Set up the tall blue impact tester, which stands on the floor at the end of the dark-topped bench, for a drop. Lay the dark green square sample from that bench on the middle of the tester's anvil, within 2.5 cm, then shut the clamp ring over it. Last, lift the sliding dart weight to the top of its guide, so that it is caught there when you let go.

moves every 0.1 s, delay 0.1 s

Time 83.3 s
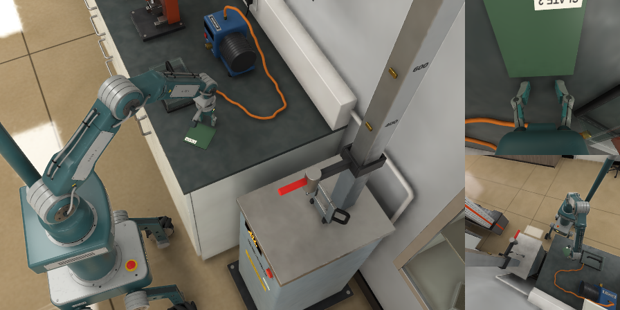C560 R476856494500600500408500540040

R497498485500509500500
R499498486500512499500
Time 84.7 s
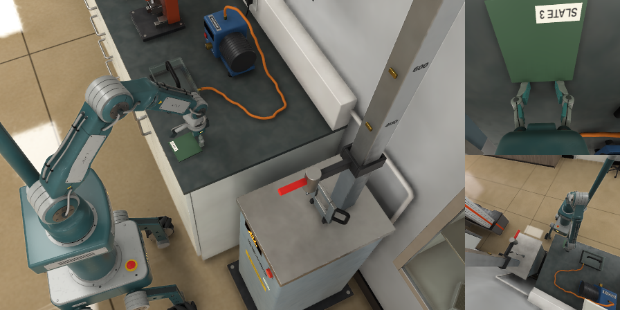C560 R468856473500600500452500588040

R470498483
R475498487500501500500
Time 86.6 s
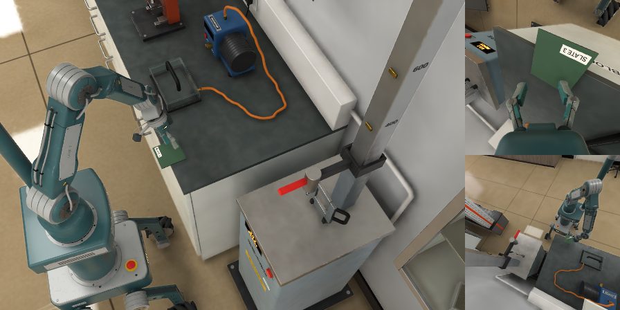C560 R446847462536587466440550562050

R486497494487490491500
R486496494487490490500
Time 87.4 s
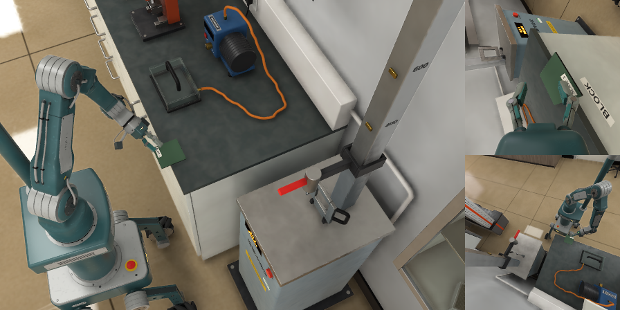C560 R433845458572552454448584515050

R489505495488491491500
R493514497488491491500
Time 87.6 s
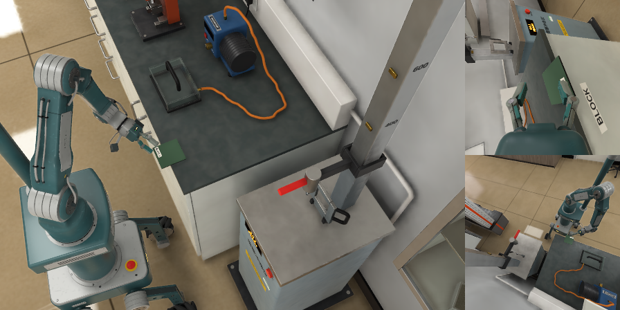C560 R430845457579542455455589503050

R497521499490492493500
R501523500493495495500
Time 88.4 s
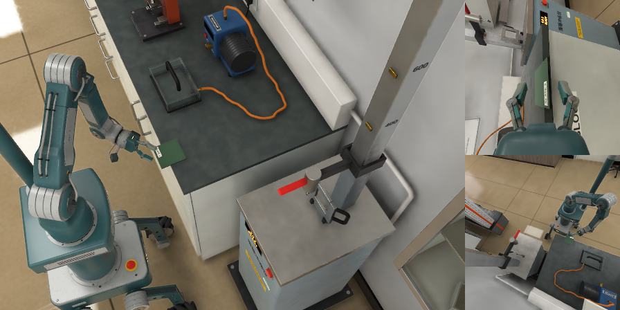C560 R429855456588525460467593483050

R506500499
R512501500
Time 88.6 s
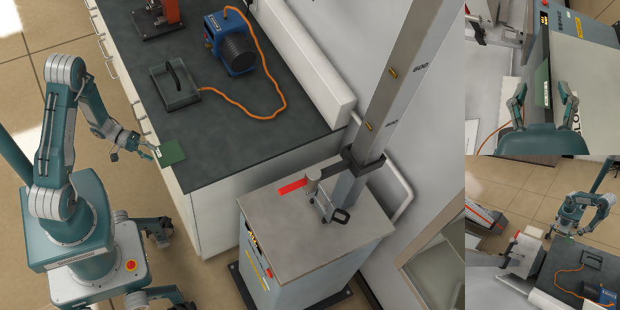C560 R429854456588525460467593483050

R514502501
R513501501
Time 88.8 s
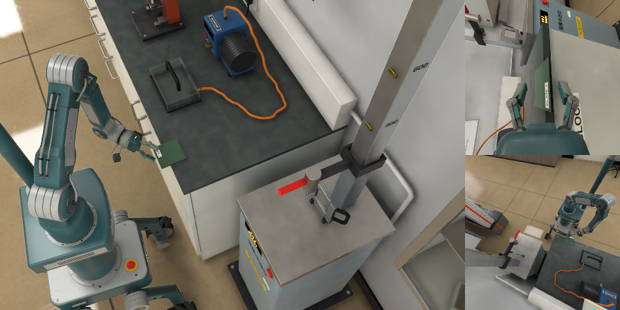C560 R431855456588525460466593483050

R507500500
hold
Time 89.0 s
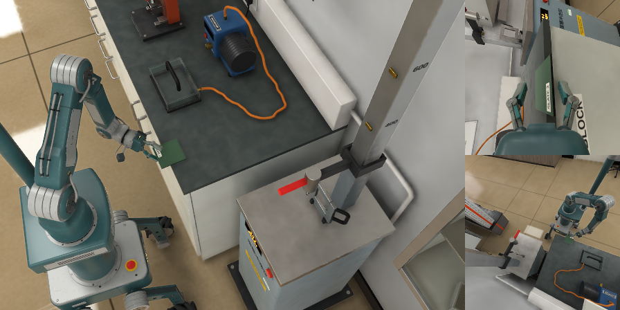C560 R435856457588525460466593483050

hold
R500498499500500500460
R500498499500500500460
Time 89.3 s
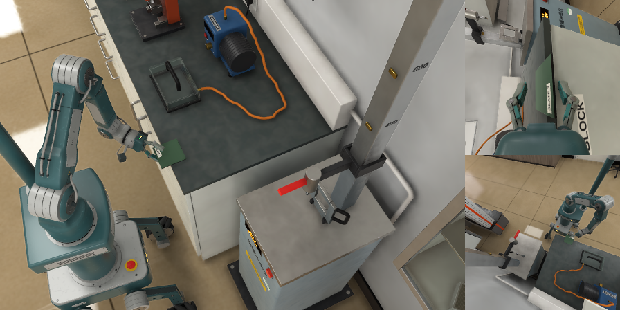C560 R435856457588525460466593483050

R500498499500500500460
R499499499500500500460
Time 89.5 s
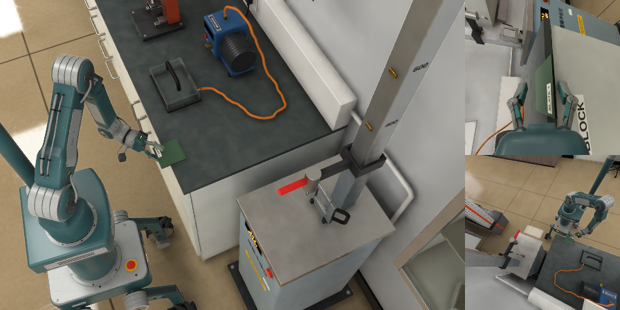C560 R435856457588525460466593483048

R499499499501500500472
hold
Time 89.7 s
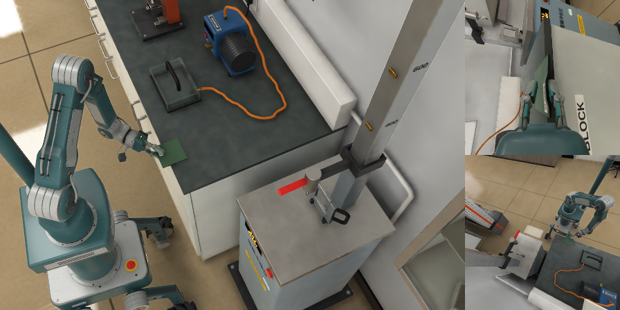C560 R435856457588525460466593483008

R500498499500500500500
hold
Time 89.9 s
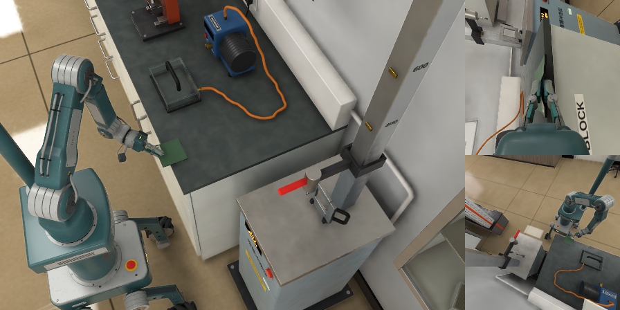C560 R435856457588525460466593484004

hold
R503484497
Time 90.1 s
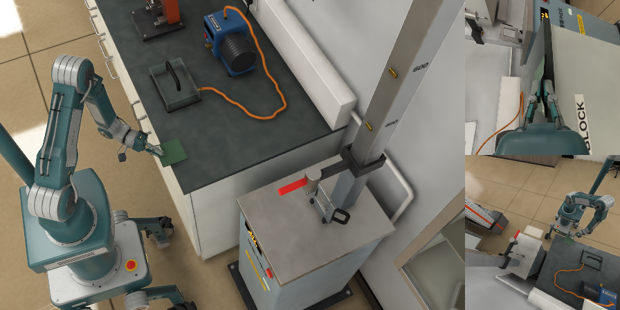C560 R435856457588525460466593484004

R506469495
R510458492
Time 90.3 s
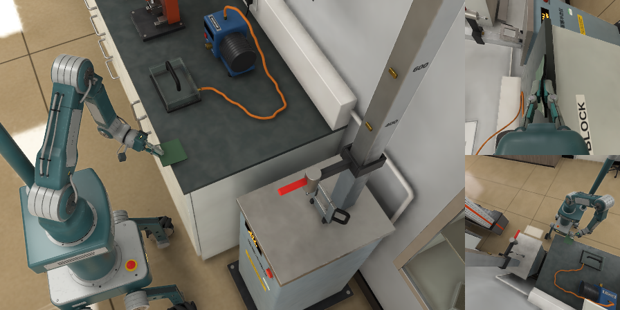C560 R436853457588525460466593484004

R516454489
R526461482
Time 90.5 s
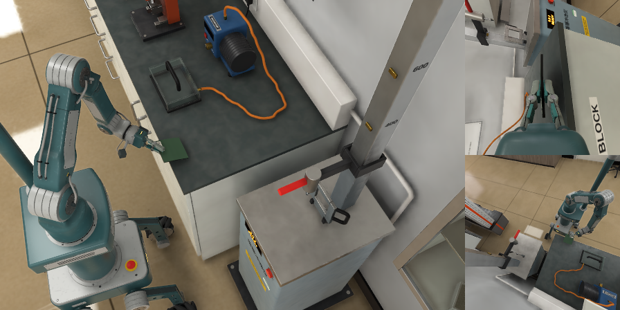C560 R438844456588525460466593484004

R535473477
R540485473
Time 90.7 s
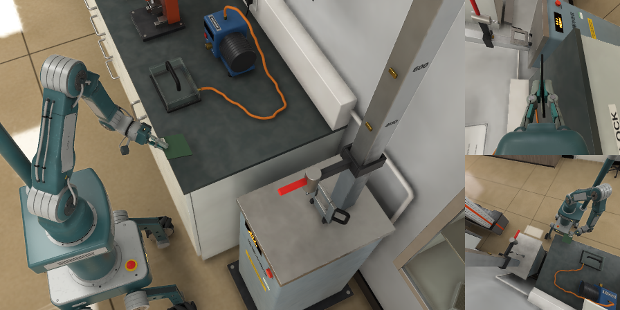C560 R442837453588526460466593484004

R543493472
R544497471
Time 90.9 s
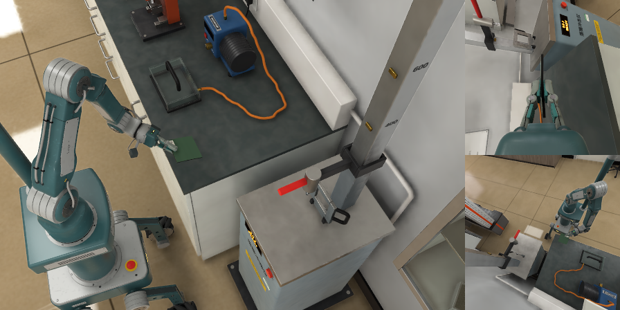C560 R453832447588525460466593484004

R544498471
R545498471
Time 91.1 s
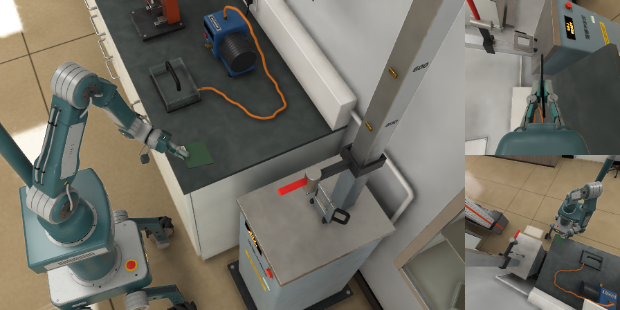C560 R463831440588525460466593484004

R545498471
R544498472
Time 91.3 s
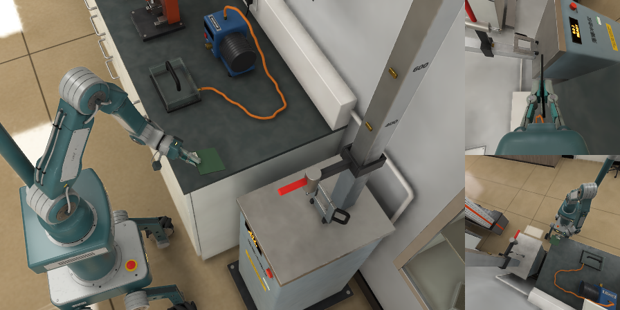C560 R473831434588525460466593484004

R544499472
R545498471
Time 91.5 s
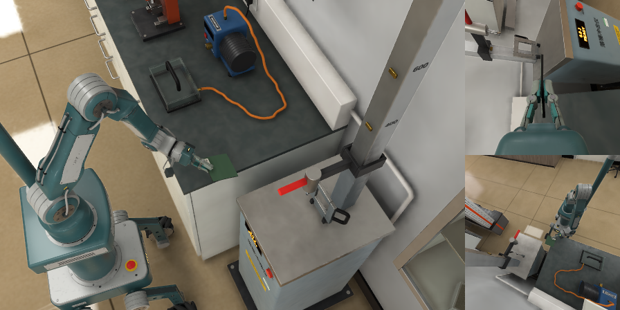C560 R483831428588525460466593484004

R545498471
R545498472
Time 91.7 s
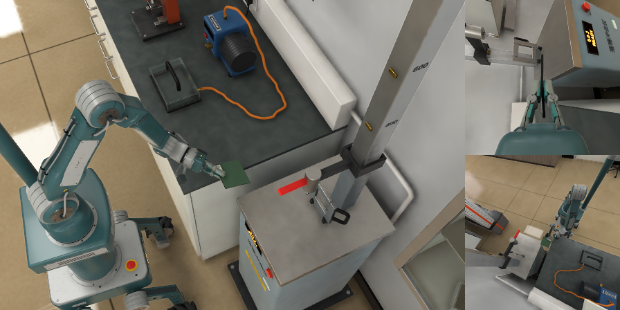C560 R493830422588525460466593484004

R545499472
R545499471
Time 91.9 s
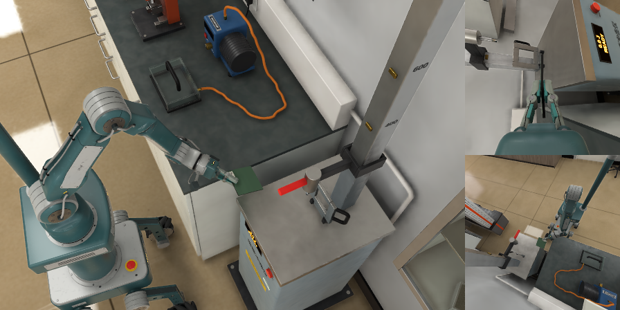C560 R504830416588525460466593483004

R544500471
R545502471
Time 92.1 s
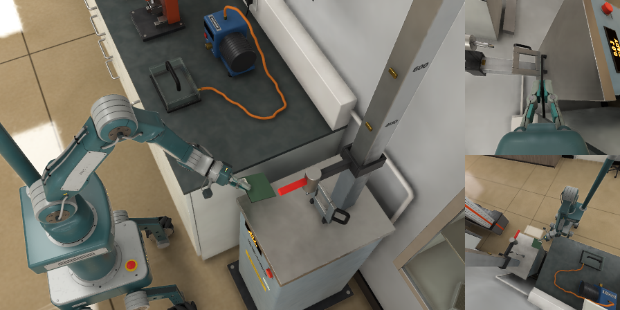C560 R514830410588525460466593483004

R545504472
R545504472
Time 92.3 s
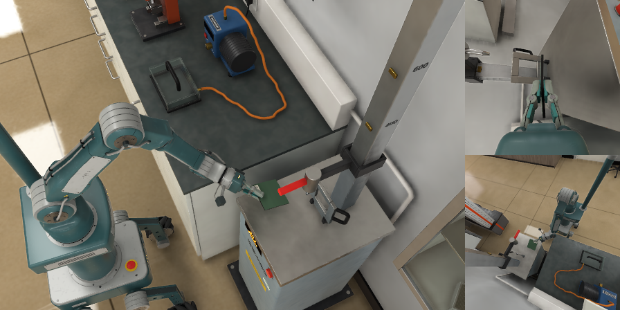C560 R524830404588525460467593483004

R543504473
R535504477
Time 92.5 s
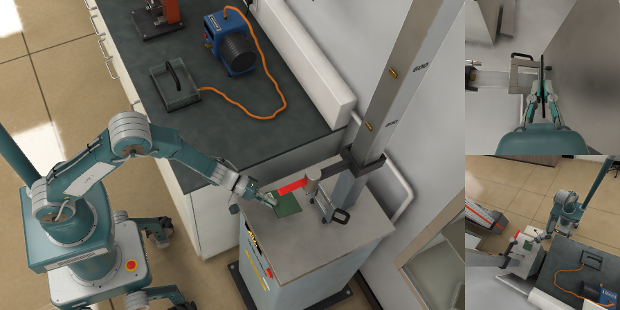C560 R534831397588525460467593483004

R525504484
R513502492
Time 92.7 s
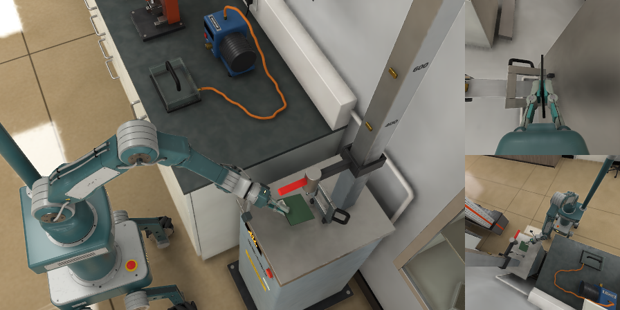C560 R542832392588525460467593483004

hold
hold
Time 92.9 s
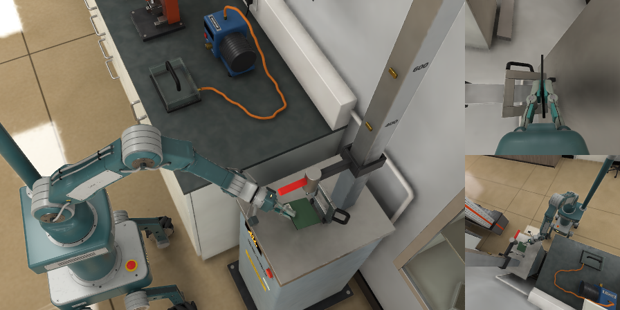C560 R546833390588525460467593483004

hold
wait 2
R499499500
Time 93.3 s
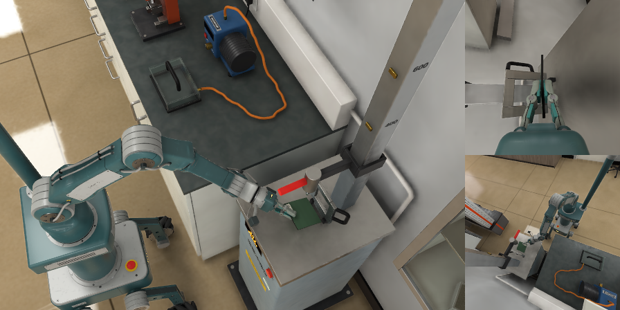C560 R546833390588525460467593484004

R499500501
hold
hold
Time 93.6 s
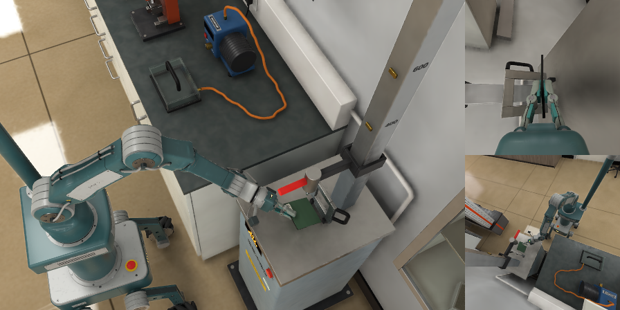C560 R546833391588525460467593484004

hold
R502508501499500504500
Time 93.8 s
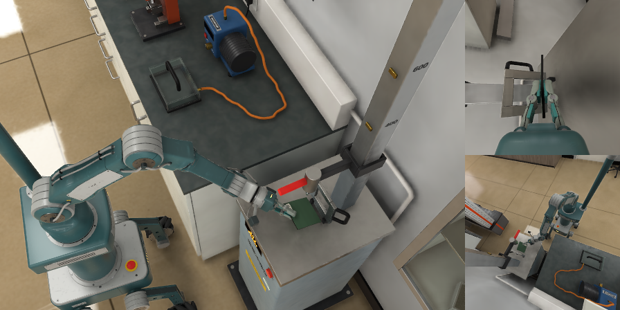C560 R546833391588525460467593484004

R504518503497500507500
R503521503496500509500
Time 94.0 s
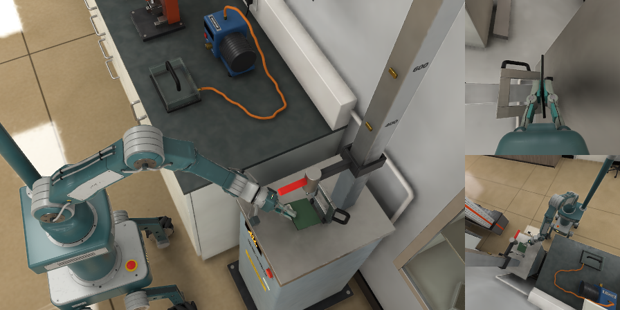C560 R547836391587528459463591482004

R500517501495500510500
R497513499495500511500
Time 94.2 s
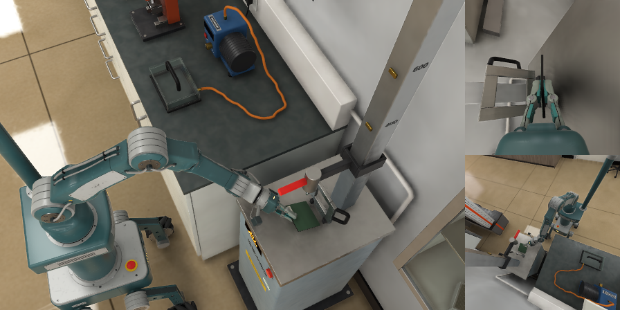C560 R547840392586531459458589480004

R495511498495500511500
R496509498496500510500
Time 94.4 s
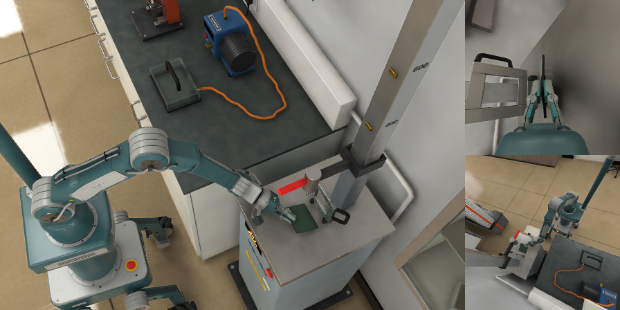C560 R547844391582538457449583476004

R497506499497500507512
R498502499498500504500
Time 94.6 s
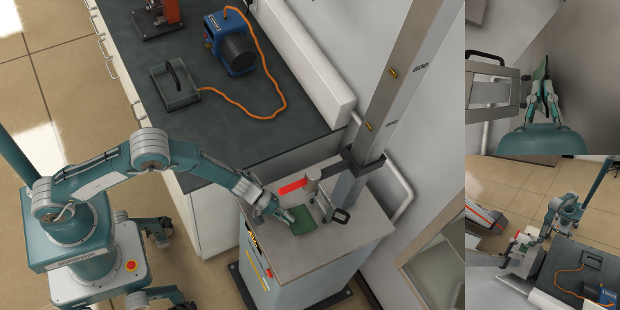C560 R546846391579542456444578473004

R498500499
hold
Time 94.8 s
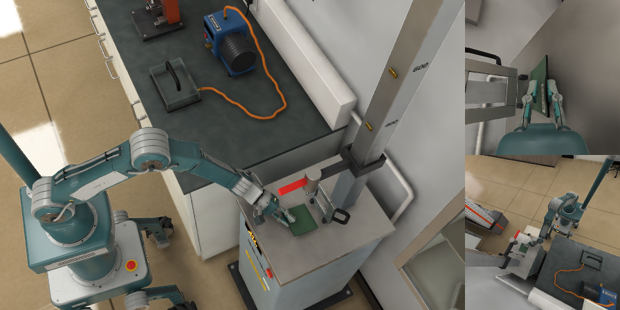C560 R546847391578543455442577472015

hold
hold
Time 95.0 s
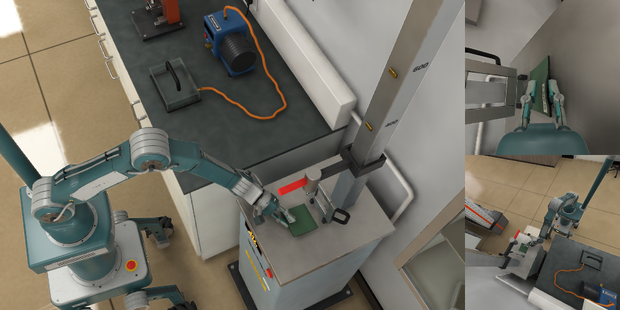C560 R546847391578543455442576472018

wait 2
R500497499
hold
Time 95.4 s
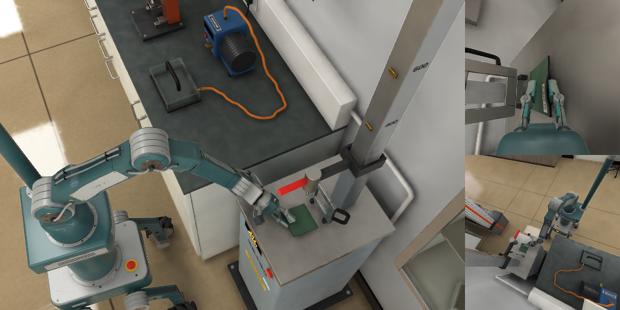C560 R546847391578543455442576472018

R499498499
hold
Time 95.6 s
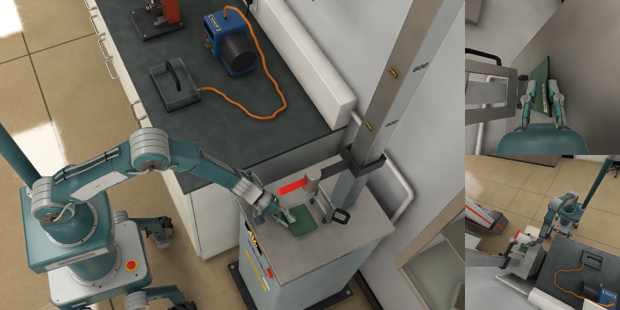C560 R546846391578543455442577472018

hold
R492498496
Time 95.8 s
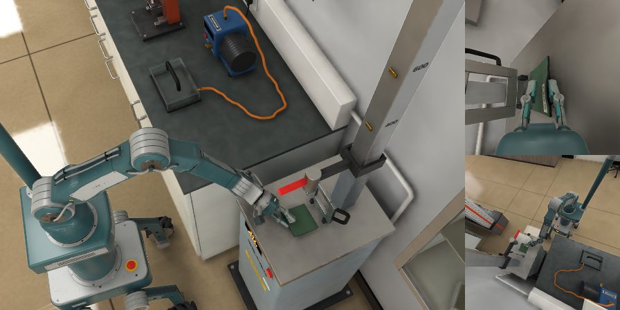C560 R546847391578543455442577472018

R484497493
R483493492
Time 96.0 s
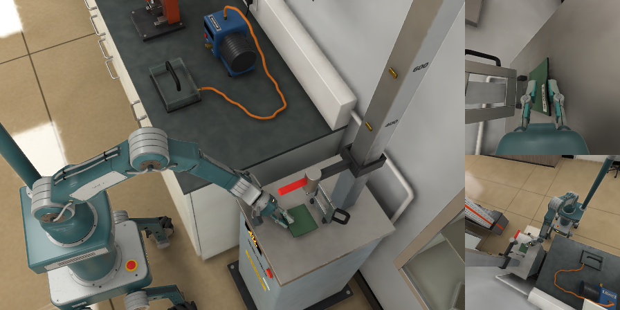C560 R543846390578543455442577472018

R487486495500500500532
R497475507499501501500
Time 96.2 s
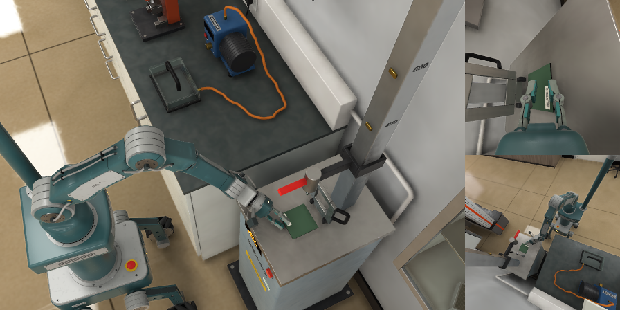C560 R541845389578543455442577472018

R508465520497502501500
R515463530496503501500
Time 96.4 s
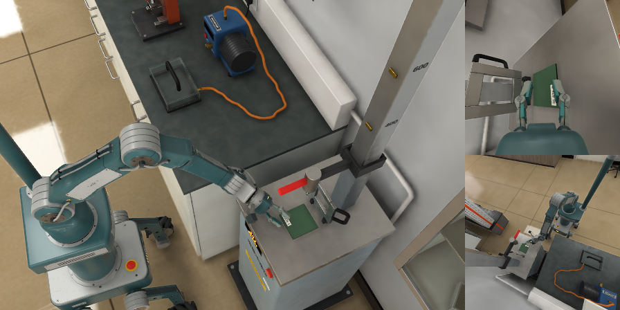C560 R540839391578543454441576472040

R518466535496504501500
R519467537496504501500
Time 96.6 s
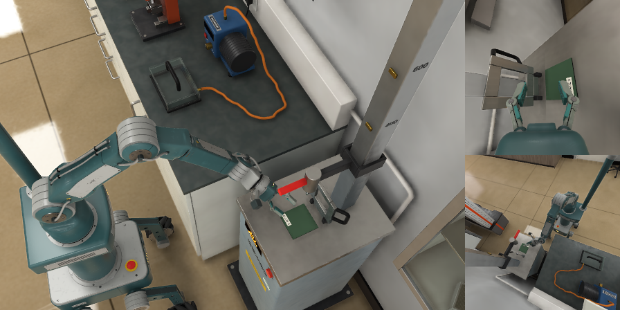C560 R543833396577542452440575471050

R519467536496503502500
R521471531497503502500
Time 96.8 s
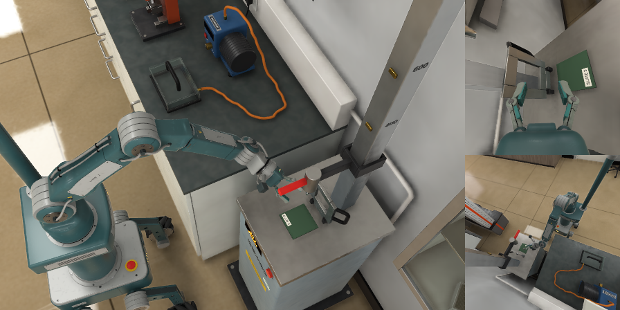C560 R548824407574542447438573470050

R522477524497502501500
R524490510498501500500
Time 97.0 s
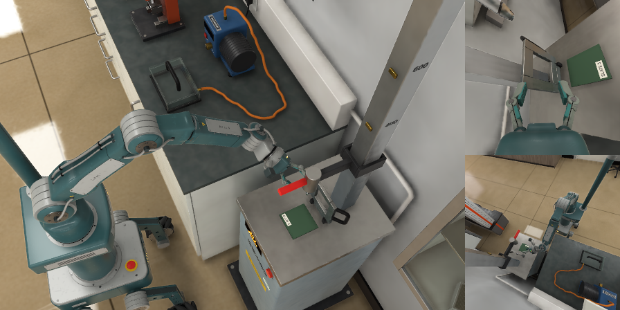C560 R553818413572542445436571470050

R524500496499501500500
R522506489
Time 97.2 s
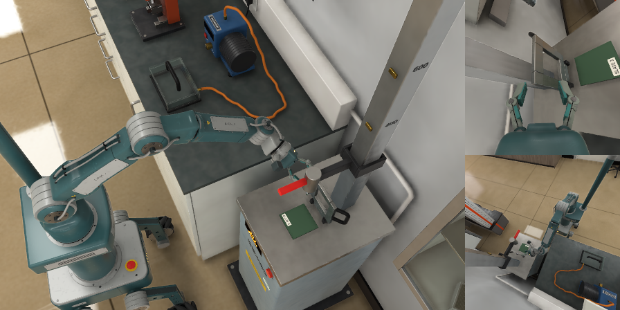C560 R559817415572541444436571470050

R518505489
R510503493
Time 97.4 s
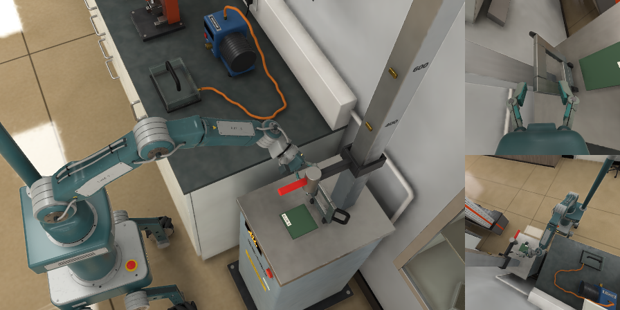C560 R563819413571541443435570470050

hold
hold
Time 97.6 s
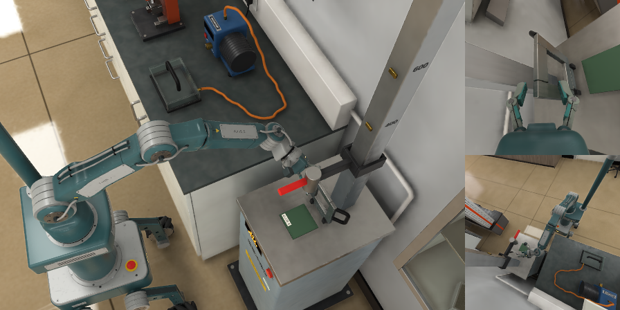C560 R565820412571541443436570470050

hold
R488501494
R477504489
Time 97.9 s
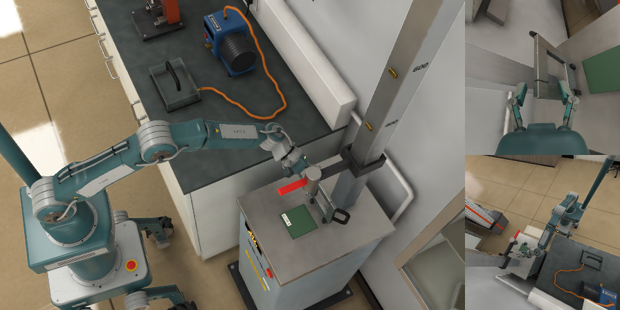C560 R565820412572541443436570470050

R472507487
R471513486500500500479
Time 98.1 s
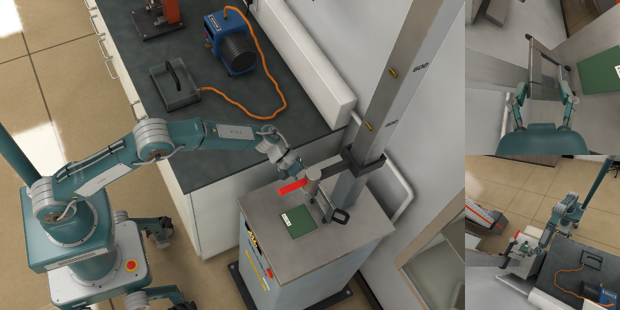C560 R561820409572541443436571469051

R471520487
R473524487
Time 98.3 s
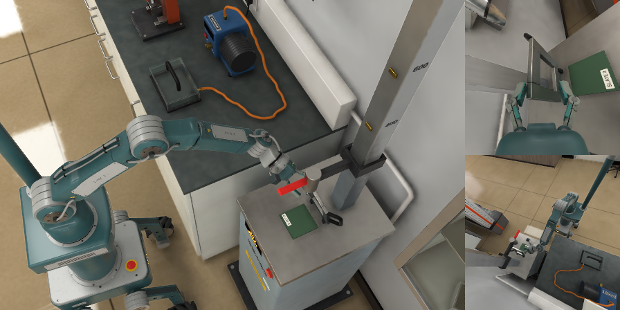C560 R554822407572540444437571469050

R476524488
R479524490
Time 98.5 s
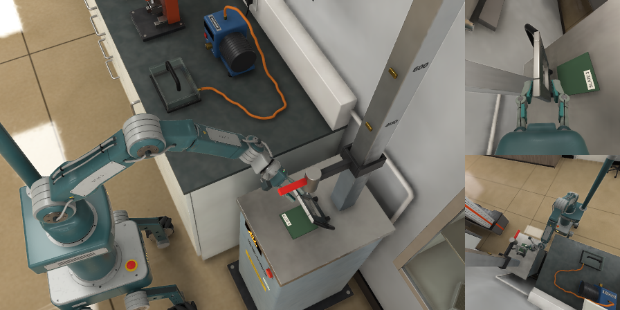C560 R549828404572540444436571469029

R482522492
R485521493
